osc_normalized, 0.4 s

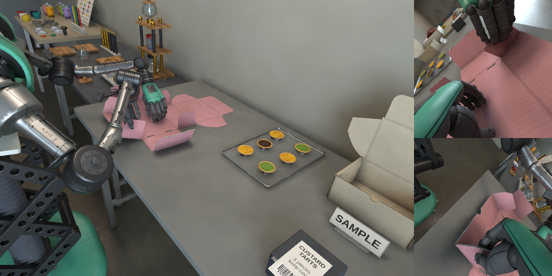R 409 -86 69, 17 -13 -98, -5 99 -14, 0, tips 16 39 124, 21 51 125, 4 52 125, -13 52 123, -27 51 110. L 544 23 18, 2 0 -100, -1 100 0, 45, tips 14 -17 125, 20 -77 126, 4 -77 125, -12 -78 122, -28 -80 109. Base. Camera 118 -959 594, 50 68 -54, 82 -56 5

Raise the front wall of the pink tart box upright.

[0.271, -0.003, 0.017, 0.079, 0.398, 0.053, 1.00, 0.000, 0.000, 0.000, 0.004, 0.008, -0.001, 0.000, 0.000, 0.000, -0.002, -0.009, -0.003, 0.000, 0.000, 0.000, 0.000, 0.000, 0.000, 0.000, 0.000, 0.000, -0.01, 0.005, 0.008, -0.008, 0.007, -0.004, -0.003, 0.000, 0.000, 0.000, 0.000, 0.000, 0.000, 0.000, 0.000, 0.000, 0.000, 0.000, 0.000]
